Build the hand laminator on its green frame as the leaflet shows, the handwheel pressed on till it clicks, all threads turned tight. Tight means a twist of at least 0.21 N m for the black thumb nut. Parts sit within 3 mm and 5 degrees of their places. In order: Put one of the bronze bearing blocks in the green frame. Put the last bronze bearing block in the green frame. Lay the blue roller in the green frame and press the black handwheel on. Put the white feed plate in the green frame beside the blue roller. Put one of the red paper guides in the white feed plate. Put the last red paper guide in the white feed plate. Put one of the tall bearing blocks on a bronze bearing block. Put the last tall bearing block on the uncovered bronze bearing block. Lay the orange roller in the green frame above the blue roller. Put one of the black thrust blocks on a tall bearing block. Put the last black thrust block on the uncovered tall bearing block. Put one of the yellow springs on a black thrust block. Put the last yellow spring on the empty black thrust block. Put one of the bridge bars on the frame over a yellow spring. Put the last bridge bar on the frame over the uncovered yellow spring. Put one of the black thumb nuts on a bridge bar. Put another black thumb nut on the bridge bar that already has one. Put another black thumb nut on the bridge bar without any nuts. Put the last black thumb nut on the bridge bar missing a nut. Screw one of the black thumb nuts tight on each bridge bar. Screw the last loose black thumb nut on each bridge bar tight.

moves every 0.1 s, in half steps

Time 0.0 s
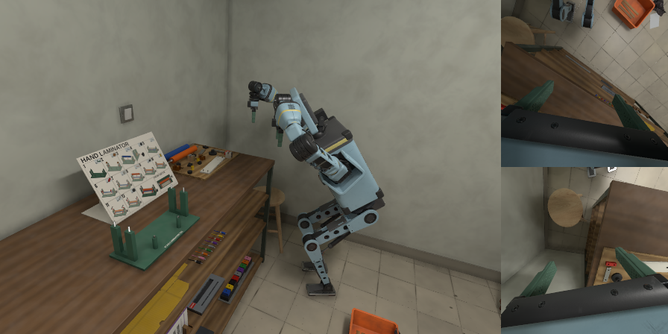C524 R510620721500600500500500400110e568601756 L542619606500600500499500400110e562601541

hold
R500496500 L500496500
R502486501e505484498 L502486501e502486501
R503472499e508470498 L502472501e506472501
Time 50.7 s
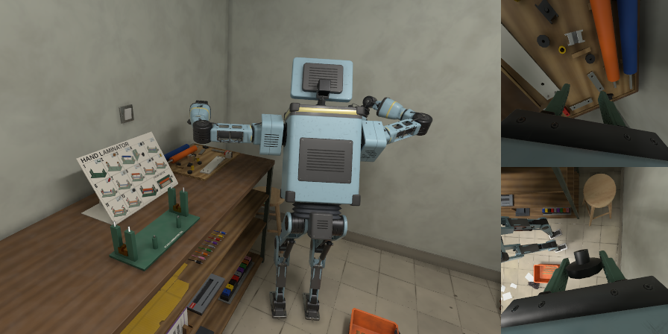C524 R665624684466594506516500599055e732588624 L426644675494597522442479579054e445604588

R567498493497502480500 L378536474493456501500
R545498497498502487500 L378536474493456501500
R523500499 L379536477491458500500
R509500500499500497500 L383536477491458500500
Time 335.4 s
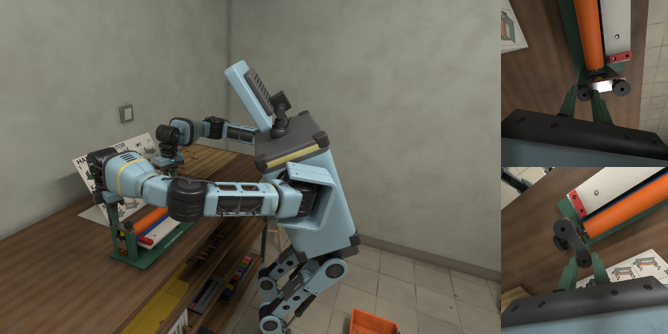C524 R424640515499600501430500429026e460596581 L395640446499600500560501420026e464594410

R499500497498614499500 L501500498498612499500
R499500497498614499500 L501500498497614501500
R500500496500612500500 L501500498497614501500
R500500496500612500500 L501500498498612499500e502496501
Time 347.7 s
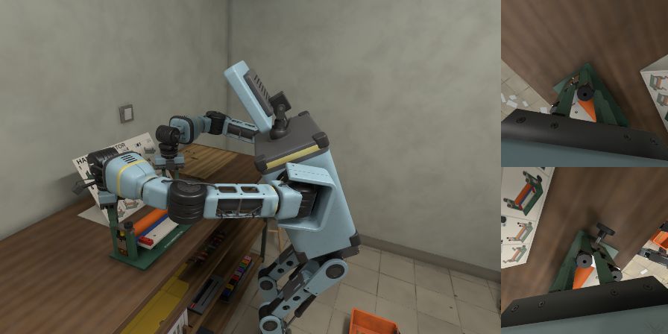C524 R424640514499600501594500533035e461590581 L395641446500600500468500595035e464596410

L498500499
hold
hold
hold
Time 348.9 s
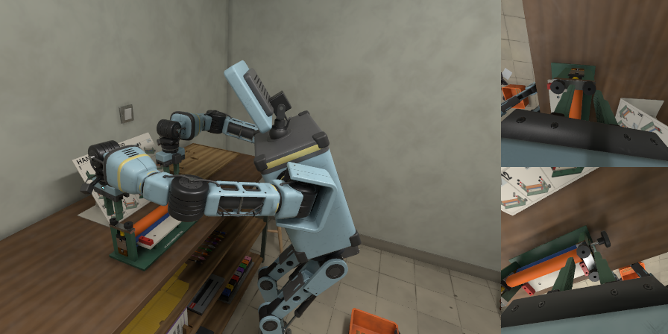C524 R426634513500600500547500588036e461589581 L397634445499600500411499545036e465592408

R508498498499412502500 L509500496500408500500
R509498496500412500500 L509500496500410500500e506496489
R509500496500412500500 L509500496500410500500e505492491
R509500496500412500500 L509498496500410500500e505496491
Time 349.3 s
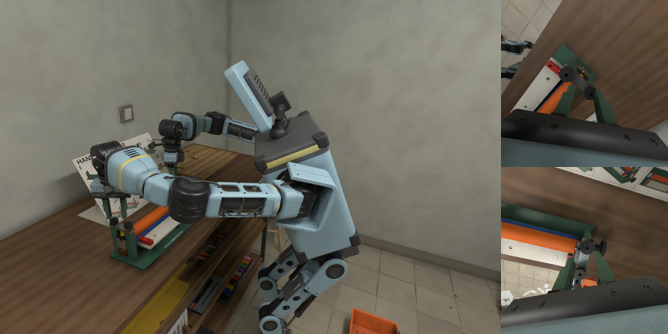C524 R428634512499600499483500599036e461590581 L399634444499600499402499479036e466592406

R510498498500412500500 L511498497500410500500e506498489
R510500498500410500500 L511500497500410500500e506498489
R508498498499410502500 L509498496502408501500e507498488
R509500496499412502500 L509500496502408501500e507498488
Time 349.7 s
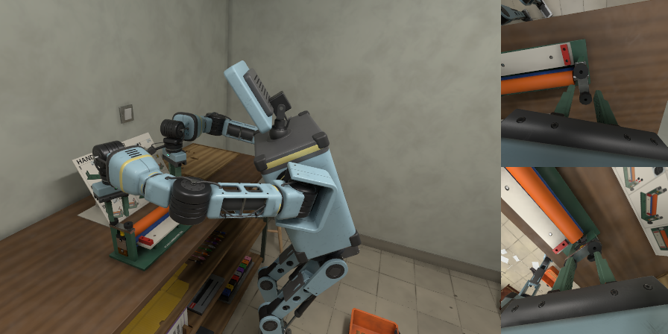C524 R430633512500600499426500567036e460592582 L401634443499600499437499422036e468591404

R509500496500412500500 L509500496500410500500e504494493
R508500498502412501500 L509500496500410500500
R508500498502412501500 L511500497500410500500
R509500496500412500500 L511500497500410500500
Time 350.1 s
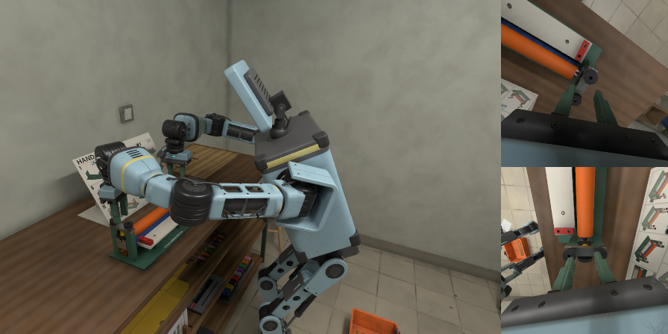C524 R431633511500600500400500508036e460593581 L404634442500600499499499400036e469591401

R509498496500412500500 L509498496500410500500e507494490
R508498498500412500500 L509500496502408501500e506494489
R510500498500412500500e500500500 L508498498502408501500e506494489
R511500497500412500500 L509500496500410500500
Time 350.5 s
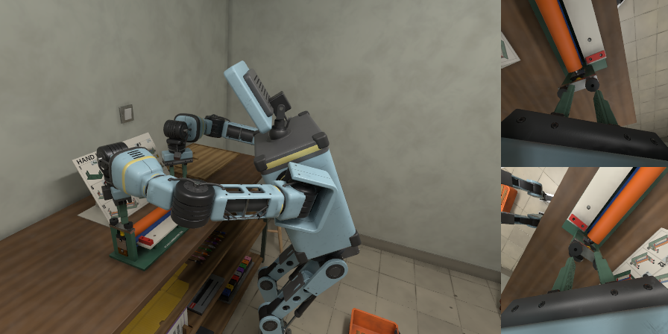C524 R433633511500600500416500445036e460594581 L406634441500600500562500422036e470590399

R508498498499412502500 L509498496500410500500
R508502498500412500500 L509502496500410500500
R508500498500412500500 L508500498500410500500e510492489
R509498496499410502500e502488501 L511500497500410500500
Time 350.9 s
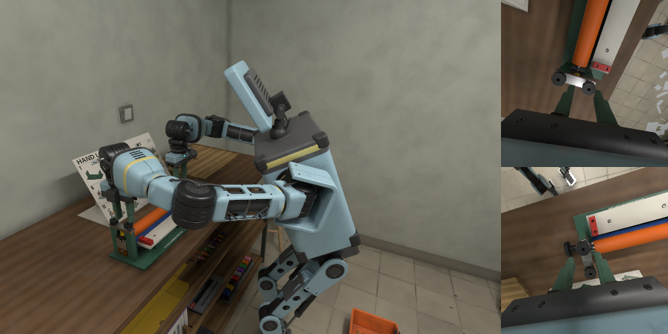C524 R435633510500600500467500406036e460595581 L407634440500600499597500477036e471589397

R509498496499412502500e504478502 L511498497500412500500
R509498496500412500500 L509498496500418500500
R508500498500416500500 L504498497499436502500
R508502498500422500500 L503502499500458500500
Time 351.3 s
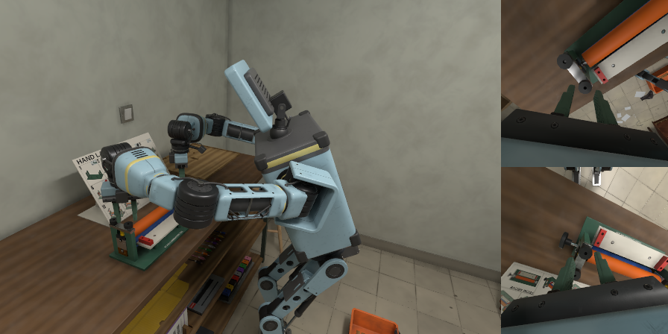C524 R437633509500600500531500405036e460593581 L409633439500600499594500535036e473588396

R505500498500438500500 L503500499500478500500
R504500497500458500500
R503500499500480500500
R500500500500494500500
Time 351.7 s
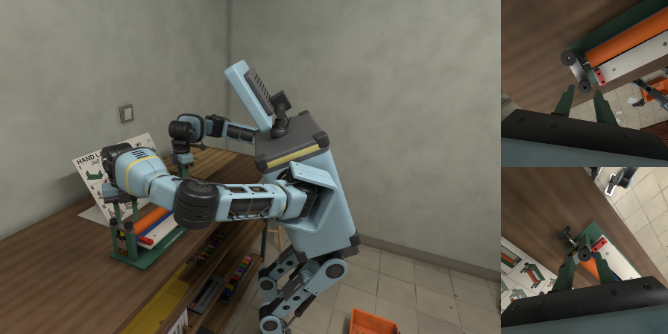C524 R438633509500600500561500420036e460594581 L410633439500600499590500544036e473588395

hold
hold
R500514500501498503500 L499506502500510500500
R498528499 L498512504502518501500
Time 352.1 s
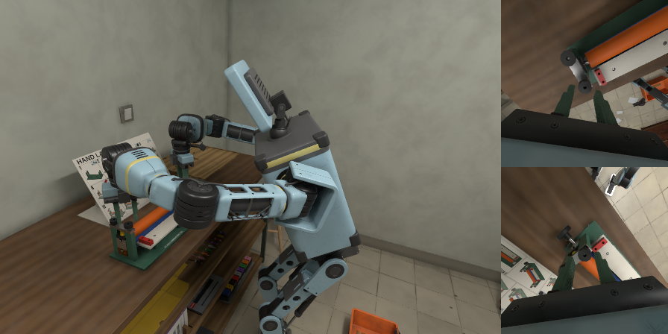C524 R438634509500600500561500421036e460595581 L409634439500600499591500541036e473588395

R498532499502498501500 L498520504502518501500
R498524499 L499524502500512500500
R501514498 L502522501500506500500
L500518500
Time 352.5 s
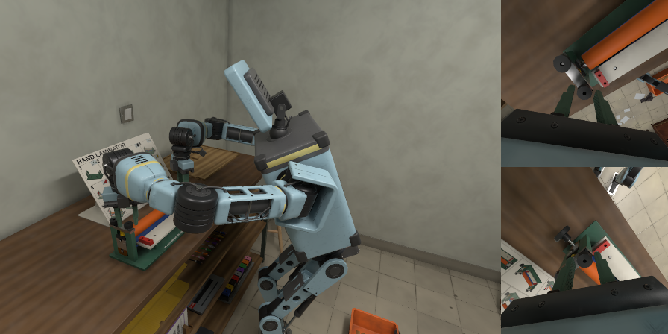C524 R438639509499600501562501422036e460597581 L409638440500600500595500532036e473591395

R500500500
hold
L500500500
hold
R500500500500504500464 L500500500500504500464
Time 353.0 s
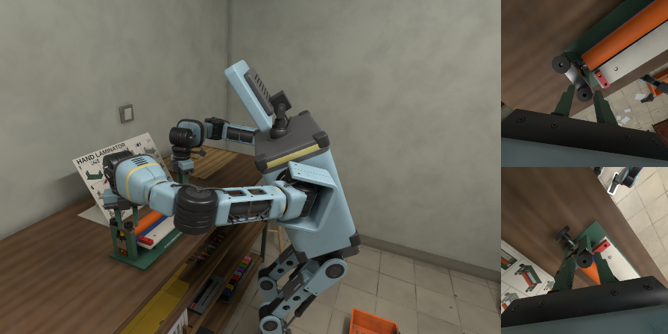C524 R438639508499600501562501421036e460597581 L409640440500600500595500532036e473591395

R500500500500524500500 L500500500500524500500
R500500500500550500500 L500500500500552500500e500498500
R499500502500580500500e501492503 L500500500500584500500
R499500502500602500500 L500500500500606500500
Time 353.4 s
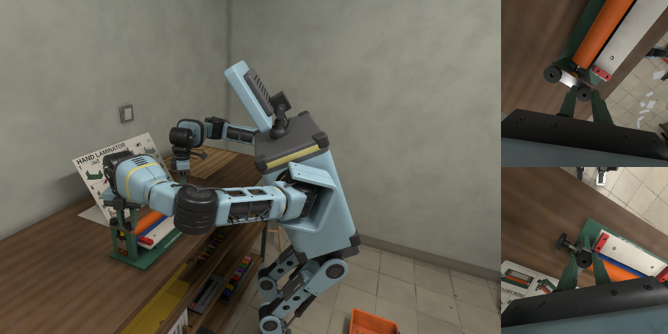C524 R438639508499600501521501402027e460597581 L409640440500600500599500485027e473591395

R500500500500612500500 L500500500500614500500
R500500500497612501500 L500500500500616500500e500500500
R500500500497610501500 L500500500500616500500
R498500499500610500500 L500500500500614500500
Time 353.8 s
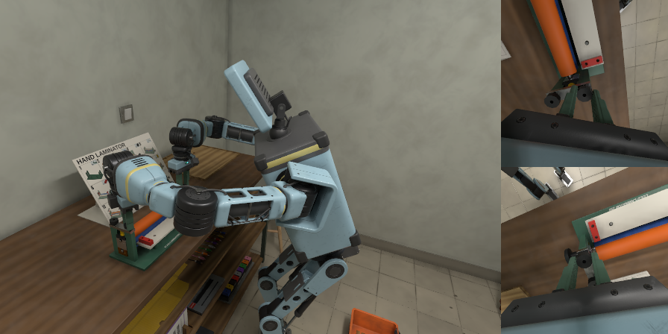C524 R438639509500600501443501418027e460595581 L409640440500600500554500416027e472592394

R498500499497612501500e502486501 L500500500500614500500
R498500499497612501500 L500500500500616500500
R498500499499610502500 L500500500500616500500e500500500
R498500499499610502500 L500500500499614502500
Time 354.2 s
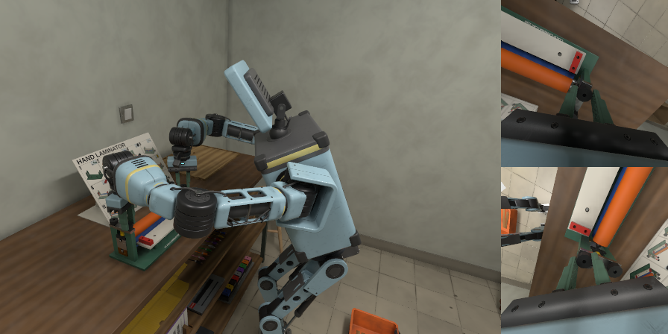C524 R438639509500600501401500486027e460593581 L409640440500600500472500404027e472593395

R498500499499612502500 L500500500499614502500
R496500498499612502500 L500500500500614500500e500502500
R496500498499610502500 L500500500500616500500
R496500498499610502500 L500500500500616500500
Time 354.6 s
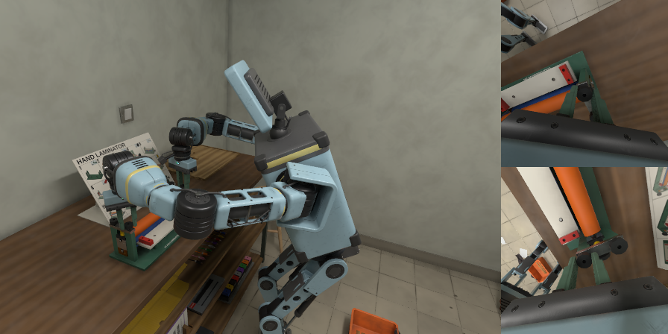C524 R438639509500600501417500555027e461591581 L409640440500600500414500448027e472594395

R496500498499612502500e504482502 L500500500500614500500e500502500
R496500498499612502500 L500500500499614502500
R496500498499610502500 L500500500499614502500
R496500500501610503500 L500500500500616500500e500502500
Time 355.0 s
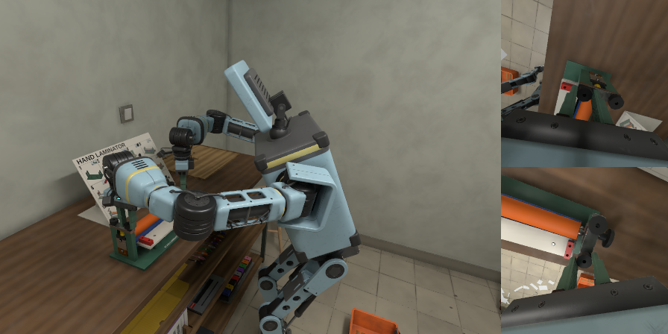C524 R438639509500600501494499600027e461588582 L409640440500600500409500540027e472595395

R496500500501612503500 L500500500500616500500
R496500500501612503500 L500500500499614502500
R496500500501612503500 L500500500500614500500e500498500
R496500500499610502500 L500500500500614500500
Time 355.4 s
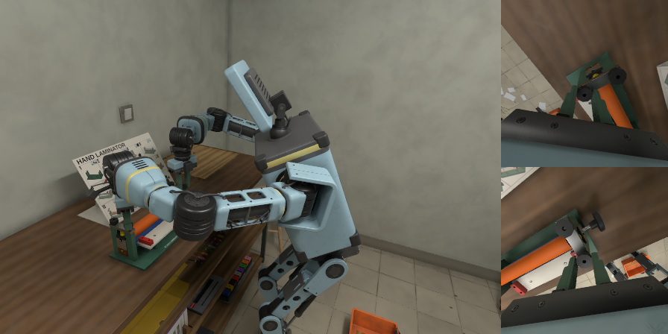C524 R438639508500600500569500572027e462586581 L409640440500600500470500595027e472596395

R496500500499606502500 L500500500500610500500
R496500500502590501500e506480501 L500500500500592500500
R496500503500566500500 L500500500500568500500
R497500501499536502500 L500500500500538500500
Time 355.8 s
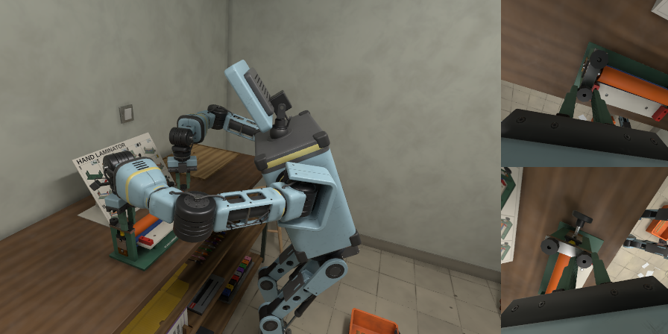C524 R438639508500600500598500522027e462583581 L409640440500600500530500595027e472596395

hold
R497500501502502501500 L500500500500502500500
hold
hold
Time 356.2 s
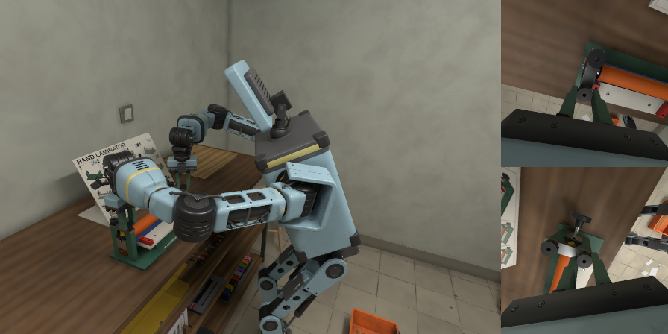C524 R438639508500600501598500519027e462582581 L409640440500600500533500595027e472597395

R496500503500476500510 L500500500500476500510
R496500503500448500507 L500500500500450500507
R497500501501420503500 L500500500500422500500e500494500
R500500500502400501500 L500500500500400500500
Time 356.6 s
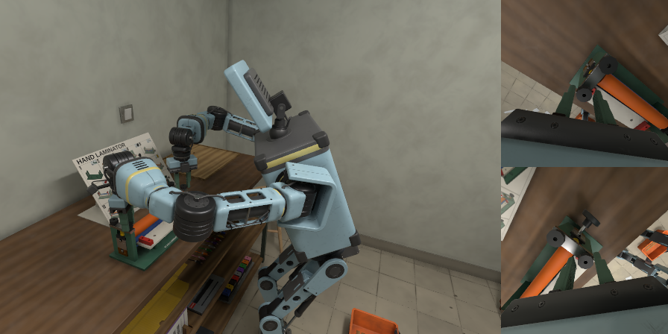C524 R438639508499600501580500559034e462584581 L409640440500600500489500599034e472596395

R502500501500390500500 L501500498500390500500
R500500500500388500500 L500500500500388500500e503492499
R500502500502386501500 L500500500500386500500
R500500500502386501500 L500498500500386500500
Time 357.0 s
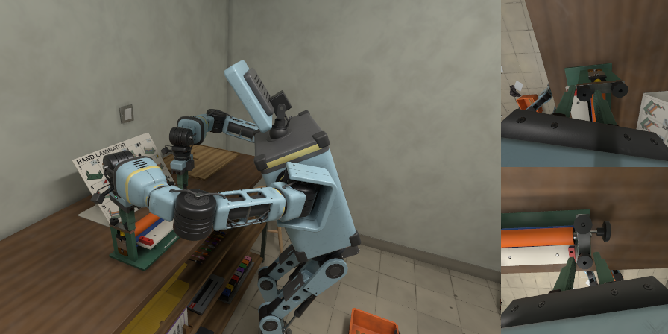C524 R438639509499600501510499600034e461587582 L409640440500600500419500559034e472595395

R500500500501388498500 L500502500500388500500
R500500500501388498500 L500502500500388500500e504496497
R500500500500388500500e499506502 L500500500500388500500
R500500500500388500500 L500498500500386500500
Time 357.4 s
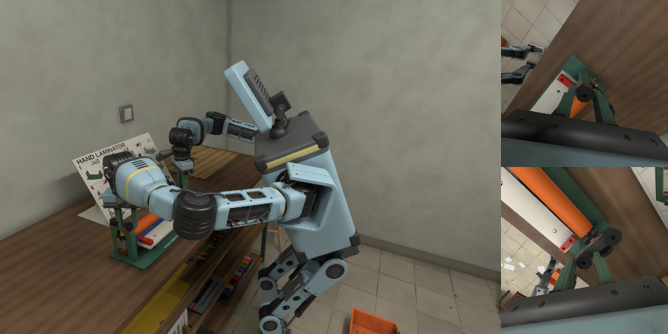C524 R438639509499600501433499574034e461590581 L409640440500600500402500479034e472595395

R500498500500388500500 L499498502502386501500e500496500
R500500500500386500500 L500500500502388501500
R500502500500386500500 L500500500500388500500
R500500500500388500500 L500502500500388500500e499494502
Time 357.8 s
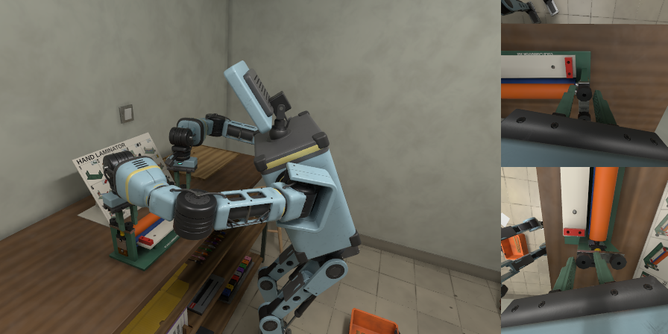C524 R438639509500600500400500499034e460593582 L409640440500600500450500413034e472594394

R500500500502388501500 L500500500500388500500
R500500500502388501500 L501500498500388500500
R501500498500388500500 L500500500500386500500e503494499
R500500500500388500500e500502500 L500500500500386500500
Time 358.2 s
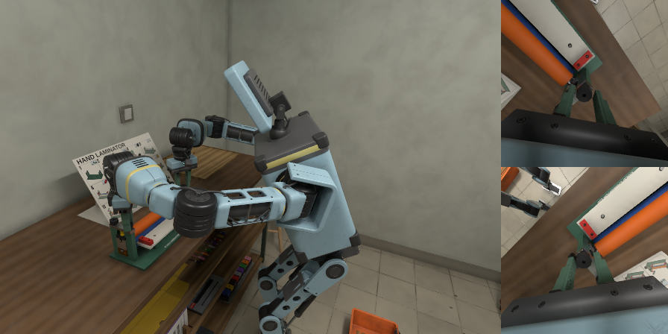C524 R438639508499600500433500426034e460595581 L409640440500600500531500405034e472593395

R500500500500386500500 L499498502502388501500
R500500500500386500500 L500500500502388501500
R500504500503388499500 L501504498501388498500
R500500500502392501500 L500500500500392500500e499494502
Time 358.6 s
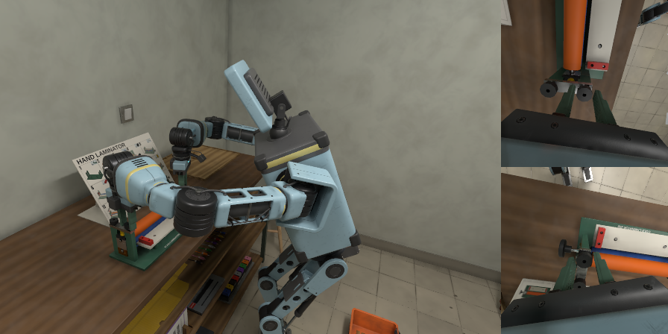C524 R438639508499600501510501401034e460596581 L409640440500600500591500459034e472593395

R500500500500410500500 L501498503500410500500
R500500500500438500466 L502498501500438500466
R500498500500488500500 L500498500500488500500
R500500500500538500500 L501500498500536500500
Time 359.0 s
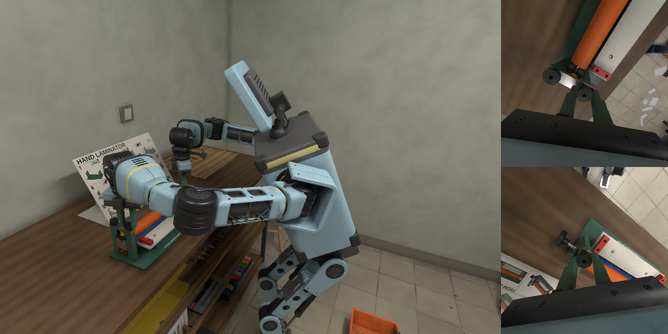C524 R438639508499600500538501408027e460597581 L409640440500600500599500487026e472592395

R499500502500578500500 L501500498500576500500e501502498
R500500500500602500500e502486501 L501500498500602500500
R500500500500612500500 L499500497500612500500
R500500500500614500500 L498500499500612500500e500504500
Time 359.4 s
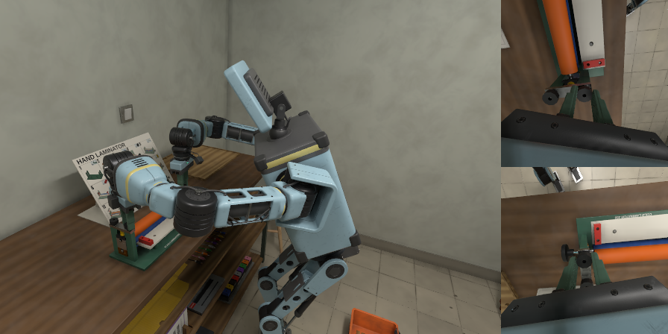C524 R438639509499600501465501406026e460595581 L409640440500600500564500423026e472593395

R500500500498614499500 L498500499500612500500
R500500500498612499500 L498500499500614500500
R499500497500612500500 L498500499500614500500e500502500
R499500497499614502500 L498500499500612500500
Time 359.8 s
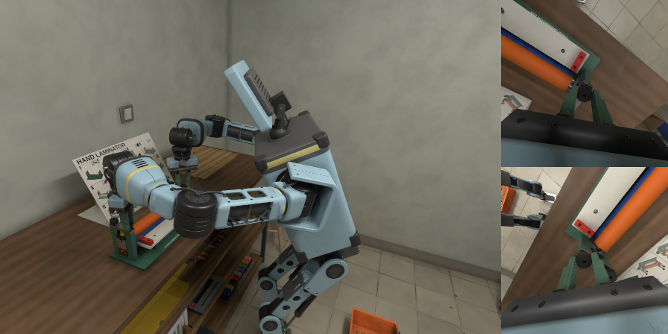C524 R438639509500600501407500463026e460594581 L410640440500600500486500401026e472594394

R499500497497614501500 L498500499499612502500
R499500497497614501500e504486502 L497500501499614502500e497500501
R497500496499614502500 L499500502500614500500
R497500496499614502500 L499500502500612500500
